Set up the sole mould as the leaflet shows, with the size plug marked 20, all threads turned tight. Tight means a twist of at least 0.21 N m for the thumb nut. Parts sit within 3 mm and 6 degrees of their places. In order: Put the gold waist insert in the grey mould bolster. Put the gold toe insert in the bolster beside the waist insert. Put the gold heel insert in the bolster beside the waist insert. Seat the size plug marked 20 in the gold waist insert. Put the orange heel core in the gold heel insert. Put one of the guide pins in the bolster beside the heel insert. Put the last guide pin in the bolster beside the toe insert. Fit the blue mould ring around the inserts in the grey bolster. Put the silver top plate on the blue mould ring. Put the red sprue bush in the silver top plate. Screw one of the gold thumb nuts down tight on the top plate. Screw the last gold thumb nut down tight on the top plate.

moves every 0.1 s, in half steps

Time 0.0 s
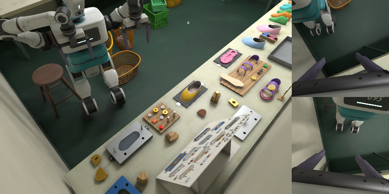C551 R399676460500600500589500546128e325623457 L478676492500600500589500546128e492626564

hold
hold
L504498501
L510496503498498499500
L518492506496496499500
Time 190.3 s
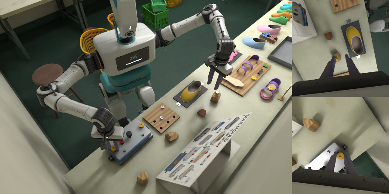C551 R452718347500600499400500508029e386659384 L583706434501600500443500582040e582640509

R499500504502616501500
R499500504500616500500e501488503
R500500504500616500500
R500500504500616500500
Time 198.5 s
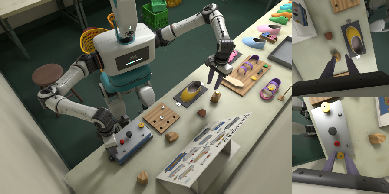C551 R452718348500600500533500406037e386663383 L583705434501600500443500582040e582640509

R500500500500386500500
R500498500500386500500
R498500499500386500500
R500500500500384500500
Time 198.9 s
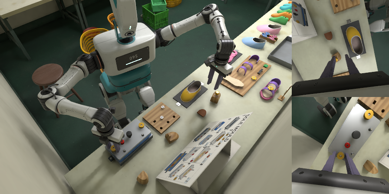C551 R451718348500600500596500474037e386664383 L583705434501600500443500582040e582640509

R500502500500384500500e503500499
R500500500500392500463
R500498500500430500500
R500500500500468500500
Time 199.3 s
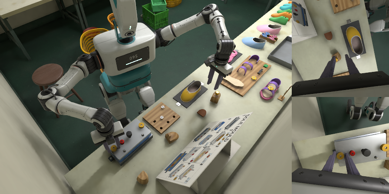C551 R451718348500600500591500542037e386665383 L583705434501600500443500582040e582640509

hold
hold
hold
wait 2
R500500500500546500500
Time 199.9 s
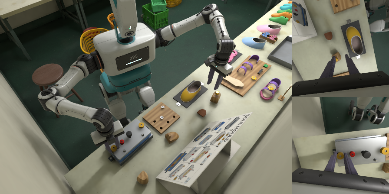C551 R451718348500600500587500549029e386665382 L583705434501600500443500582040e582640509

R500500500500592500500
R500500500500610500500
R500500500500610500500e499492502
R498500499500610500500
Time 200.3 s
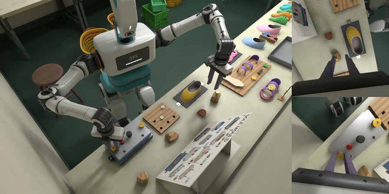C551 R452718348501600500597499476029e386664383 L583706434501600500443500582040e582640509

R498500499500606500500
R498500499500580500500
R498500499500552500500
R498500499500540500500
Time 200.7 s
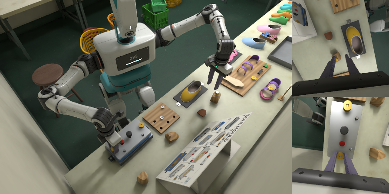C551 R452718348500600500566499425029e386664383 L583705434501600500443500582040e582640509

R497500501500538500500
R496500500500538500500
R496500500500542500500e500494500
R496500500502566501500
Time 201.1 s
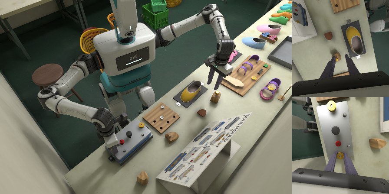C551 R452719348501600500544499410029e386663383 L583705434501600500443500582040e582639509

R496500500502594501500
R496500500500608500500
R496500500501612503500e501488503
R497500503501612503500
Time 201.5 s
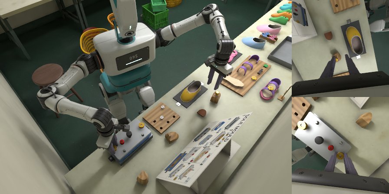C551 R452719348501600499476500403029e386662383 L583706434501600500443500582040e582639509

R497500503502610501500
R497500503502610501500
R497500503502612501500
R497500503502612501500e501488503
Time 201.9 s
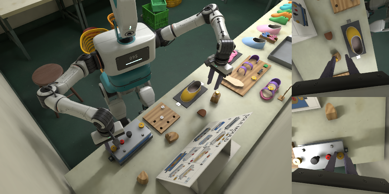C551 R452719347500600499407500463029e386661383 L583705434501600500443500582040e582639509

R499500504502610501500
R499500504500610500500
R499500504500606500500
R499500504502584501500
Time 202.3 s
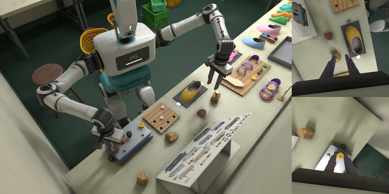C551 R452719347500600499410500543029e386659384 L583705434501600500443500582040e582640509

R500500504502558501500
R500500504502536501500
R500500504502520501500
R500500504500514500500
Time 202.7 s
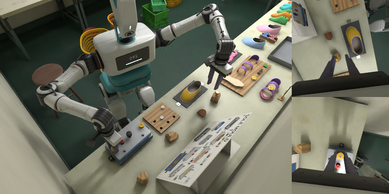C551 R451719347500600499428500569029e386659384 L583705434501600500443500582040e582640509

R500500504500514500500
R500500504502514501500
R500500504503514499500
R500500504503514499500
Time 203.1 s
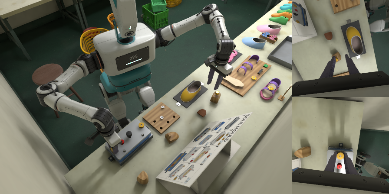C551 R451719347500600499436500577029e386659384 L583705434501600500443500582040e582640509

R500500504502514501500
R501500503500514500500
R501500503500514500500
R501500503502516501500
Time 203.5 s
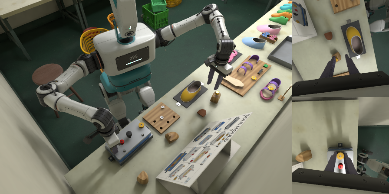C551 R451719347500600500445500584029e386659384 L583705434501600500443500582040e582640509

R501500503502518501500
R501500503500528500500e499494502
R501500503500538500500
R500500500500496500500
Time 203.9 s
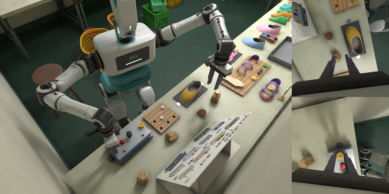C551 R452719348500600499463500593030e386658384 L583705434501600500443500582040e582639509

hold
hold
R498500499500498500500
hold
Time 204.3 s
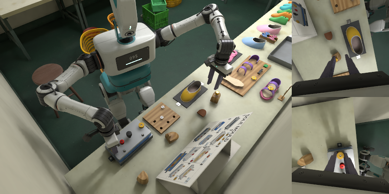C551 R452719348500600500455500589029e386658384 L583705434501600500443500582040e582639509

R498500499500502500500
R498500499500516500500
R498500499500530500500
R498500499500524500500
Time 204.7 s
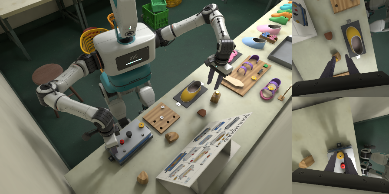C551 R452719348500600500464500593029e386658384 L583705434501600500443500582040e582639509

hold
hold
R500500500500520500500
R500500500500534500500
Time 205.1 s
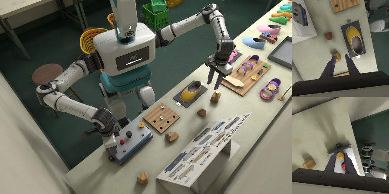C551 R451719348500600500474500596029e386658384 L583705434501600500443500582040e582639509

R500500500500524500500
hold
hold
R502500501500500500510
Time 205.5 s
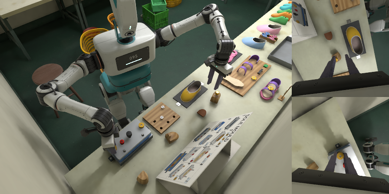C551 R451719348500600500484500599028e386658384 L583705434501600500443500582040e582639509

R502500501500494500509
R502500501500460500500
R500500500500420500500
R500500500500402500500
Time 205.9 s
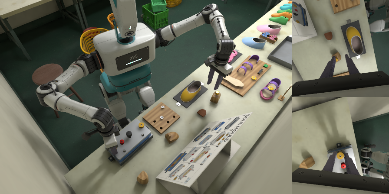C551 R452719348500600500456500590037e386659384 L583705434501600500443500582040e582639509

R500500500500400500500
R500500500500400500500
R500500500500400500500e500500500
R500500500500402500500
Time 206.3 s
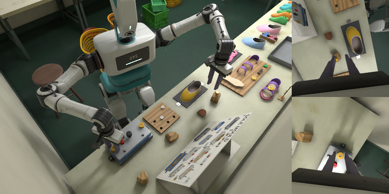C551 R451719348500600500406500535037e386660384 L583705434501600500443500582040e582640509

R500500500500402500500
R500500500500400500500
R500500500500406500463
R500500500500438500500
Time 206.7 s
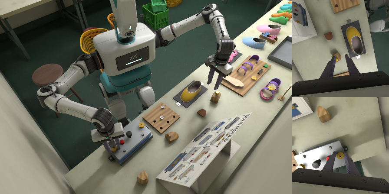C551 R452718348500600500407500463037e386661383 L583705434501600500443500582040e582640509

R500500500500470500500
R500500500
hold
hold
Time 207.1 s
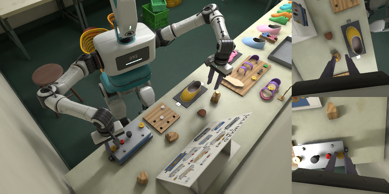C551 R452719348500600500413500451029e386662383 L583705434501600500443500582040e582640509

hold
hold
R500500500500522500500
R500500500500544500500
R500500500500552500500
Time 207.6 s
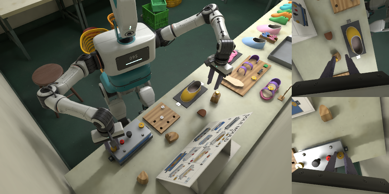C551 R452719348500600500404500470029e386662383 L583705434501600500443500582040e582640509

R498500499500552500500e499492502
R498500499500552500500
R498500499500550500500
R498500499500552500500
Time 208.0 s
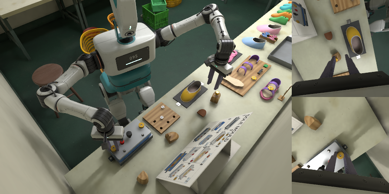C551 R452719348500600500400500503027e386661383 L583705434501600500443500582040e582639509

R498500499500552500500
R500500500500498500500
hold
hold
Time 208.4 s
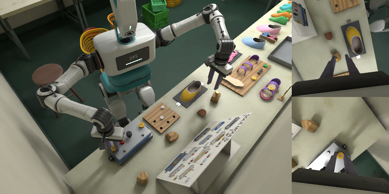C551 R452719348501600500401501513027e386661383 L583705434501600500443500582040e582639509

hold
hold
R499500502500514500500
R499500502500530500500
R500500500500540500500
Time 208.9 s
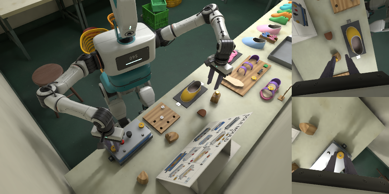C551 R452719348500600500403501525028e386661383 L583705434501600500443500582040e582639509

R499500497500540500500
R498500499500526500500
R500500500500512500500
hold
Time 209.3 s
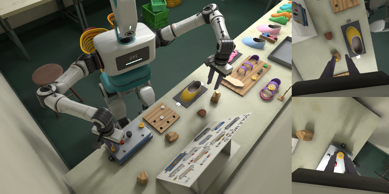C551 R452719348500600500408501539029e386661383 L583705434501600500443500582040e582639509

hold
R500500500500502500510
hold
hold
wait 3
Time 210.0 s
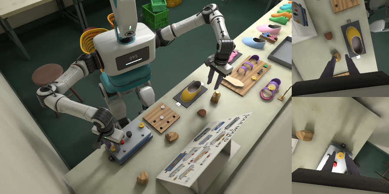C551 R452719348500600500408501540039e386661383 L583705434501600500443500582040e582639509

R500496500
R498478499
R499456497502500501540
R495438485501500503540
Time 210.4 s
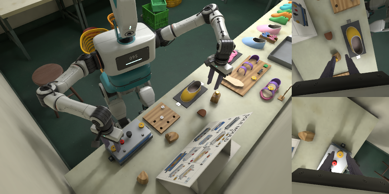C551 R451714347500600500409500541060e387659384 L583705434501600500443500582040e582639509

R490432470499500502520
R487442463500500500500
R487456463
R490472470
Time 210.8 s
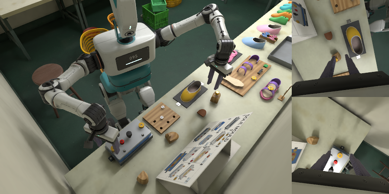C551 R449701340500600501409500540080e391654384 L583705434501600500443500582040e582639509

R493484480
R497492490
hold
R500500500
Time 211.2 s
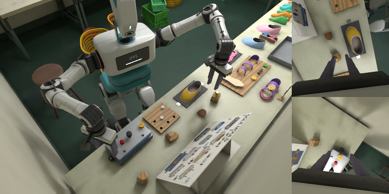C551 R448699338500600500409500540080e393653384 L583705434501600500443500582040e582639509

hold
hold
hold
hold
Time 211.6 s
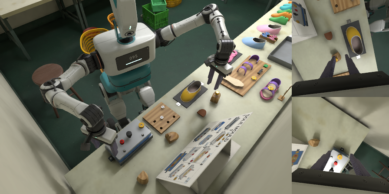C551 R448699338500600500409500540080e393653384 L583705434501600500443500582040e582639509

hold
hold
hold
hold
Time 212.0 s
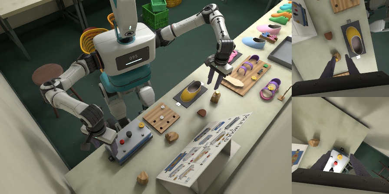C551 R448699338500600500409500540080e393653384 L583705434501600500443500582040e582639509

done
